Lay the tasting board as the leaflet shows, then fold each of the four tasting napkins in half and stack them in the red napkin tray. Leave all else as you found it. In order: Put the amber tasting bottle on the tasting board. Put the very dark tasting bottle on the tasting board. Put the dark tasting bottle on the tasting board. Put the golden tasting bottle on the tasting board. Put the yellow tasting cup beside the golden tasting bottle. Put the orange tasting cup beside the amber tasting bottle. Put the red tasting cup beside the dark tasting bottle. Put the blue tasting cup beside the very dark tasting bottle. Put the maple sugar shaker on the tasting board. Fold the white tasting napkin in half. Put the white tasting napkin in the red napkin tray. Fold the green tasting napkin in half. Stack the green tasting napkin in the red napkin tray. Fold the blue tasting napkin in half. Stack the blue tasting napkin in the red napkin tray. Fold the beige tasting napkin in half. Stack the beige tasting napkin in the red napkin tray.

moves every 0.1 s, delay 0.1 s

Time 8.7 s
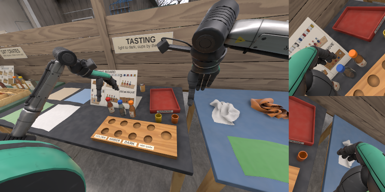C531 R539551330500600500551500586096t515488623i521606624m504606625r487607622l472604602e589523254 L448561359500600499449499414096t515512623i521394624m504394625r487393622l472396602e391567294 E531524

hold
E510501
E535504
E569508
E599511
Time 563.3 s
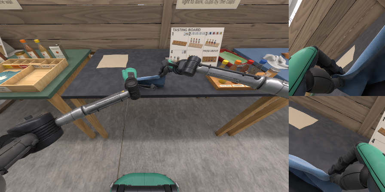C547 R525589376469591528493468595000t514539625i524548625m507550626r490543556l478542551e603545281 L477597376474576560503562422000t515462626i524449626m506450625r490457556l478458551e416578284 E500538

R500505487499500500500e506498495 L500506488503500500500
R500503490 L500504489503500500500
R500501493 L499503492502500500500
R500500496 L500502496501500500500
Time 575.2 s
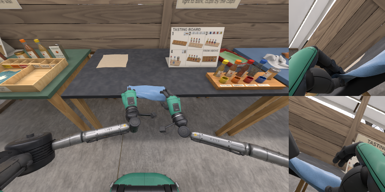C547 R526612349470547583500413550050t515514625i523579626m506579626r490540566l478539560e607577257 L477610356474555579503583444000t515462626i525449626m506450625r490457556l478458551e412588273 E500538

R500509500
R499505500501500500500
hold
hold
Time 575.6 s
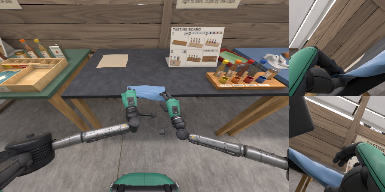C547 R526615349469544584500412547050t515514625i523579626m506579626r490540566l478539560e605580257 L477610356474555579503583444000t515462626i525449626m506450625r490457556l478458551e412588273 E500538

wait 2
R500501502t500498500i500502500m500501500 L499499499497503497500
R500503504t500493500i500507500m500507500 L499498499494507495500
R500504507t500492500i500508500m500508500 L498497499492508494500
R500505509 L498497500493508494500
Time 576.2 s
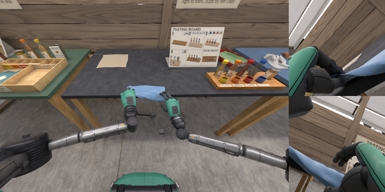C547 R526616350469545584500412547054t515512625i523582626m506581626r490540566l478539560e605580258 L477610356480559578504580440000t515462626i525449626m506450625r490457556l478458551e409586272 E500538

R500504513 L499499500495506496500
R500502516
R500500518
R500500516e494499510
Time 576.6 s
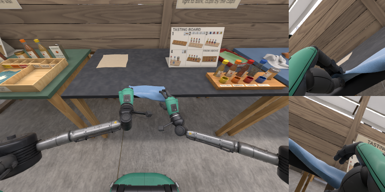C547 R526618355469544584500412547066t515506625i523587626m506587626r490540566l478539560e602581260 L477610356490566574503575434000t515462626i524449626m506450625r490457556l478458551e404584271 E500538

R500499510
R500496504
R500493500 L500499499
R500490498
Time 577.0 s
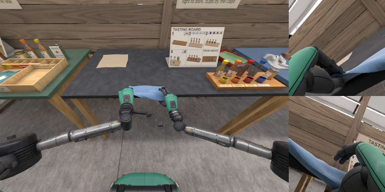C547 R526617360469545584500412547066t515506625i523587626m506587626r490540566l478539560e601581263 L477610356490566574503575434000t515462626i524449626m506450625r490457556l478458551e404584271 E500538

R500490497
R500491496
R500492495 L500500500
R500492495
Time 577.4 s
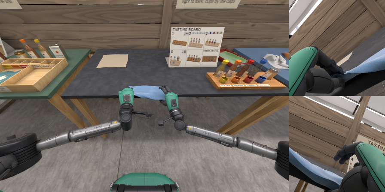C547 R526613359469545584500412547066t515506625i523587626m506587626r490540566l478539560e603580262 L477610356490566575503575434000t515462626i524449626m506450625r490457556l478458551e404584271 E500538

R500492495
R501493496
R500493498
R500493499
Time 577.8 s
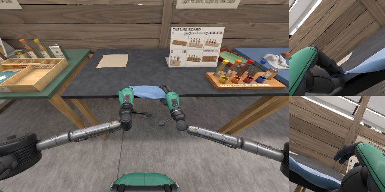C547 R526610357469545584500412547066t515506625i523587626m506587626r490540566l478539560e604578261 L477610356490566575503575434000t515462626i524449626m506450625r490457556l478458551e404584271 E500538

R500494500
R500495500
hold
hold
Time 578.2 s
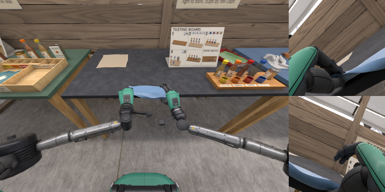C547 R526608357469545584500412547066t515506625i523587626m506587626r490540566l478539560e605578260 L477610356490566575503575434000t515462626i524449626m506450625r490457556l478458551e404584271 E500538

hold
R500501500t500504500i500496500m500495500
R500502500
R500502499t500504500i500496500m500495500
R500502499t500504500i500496500m500495500
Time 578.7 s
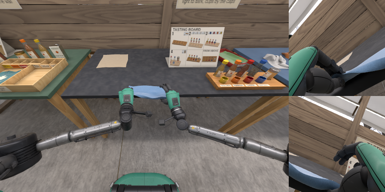C547 R526608357469545584500412547060t515509625i523584626m506584626r490540566l478539560e605578260 L477610356490566575503575434000t515462626i524449626m506450625r490457556l478458551e404584271 E500538

R500502499i500495500m500495500
R500503499t500503500i500495500m500495500
R500503499t500504500i500495500m500495500
R499502499t500504500i500495500m500494500
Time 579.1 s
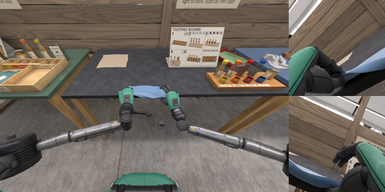C547 R526609357470545584500412547051t515513625i523579626m506578626r490540566l478539560e605578260 L477610356490566575503575434000t515462626i524449626m506450625r490457556l478458551e404584271 E500538

R499502498t500504500i500495500m500494500
R500502498t500504500i500494500m500494500
R500502499t500505500i500494500m500494500
R500502499t500505500i500494500m500494500
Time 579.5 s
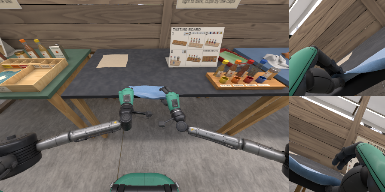C547 R526610356469545584500412547039t515517625i523572626m506570626r490540566l478539560e605579260 L477610356490566575503575434000t515462626i524449626m506450625r490457556l478458551e404584271 E500538

R500502499t500505500i500494500m500494500
R500503499t500506500i500494500m500494500
R500503499t500506500i500494500m500494500
R500502499t500506500i500494500m500494500
